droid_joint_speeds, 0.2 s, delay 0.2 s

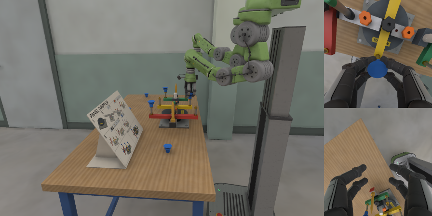R joints 46 0 92 25 111 158 -95, 397 -527 296, 0 0 -100, -94 34 0, 52, tips 18 -34 147, 18 34 147, -18 34 146, -18 -34 147. L joints -41 -18 79 51 121 147 -85, 391 -71 196, 0 0 -100, 40 -92 0, 8, tips 19 13 146, 18 -11 145, -18 -14 145, -18 12 145. Torso joints 837. Base. Camera 228 1260 572, 25 -91 -33, -97 -25 -2

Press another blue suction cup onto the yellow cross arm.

[0.00, 0.00, 0.00, 0.00, 0.00, 0.00, 0.00, 0.59, 0.000, 0.000, 0.000, 0.000, 0.000, 0.000, 0.000, 0.000, 0.000, 0.000, 0.000, 0.000, 0.00, 0.00, 0.00, -0.01, 0.00, 0.00, 0.00, 1.00, 0.002, -0.006, -0.003, 0.000, 0.020, -0.007, 0.000, 0.014, -0.007, 0.000, -0.017, -0.007, -0.001, 0.000, 0.000, 0.00]
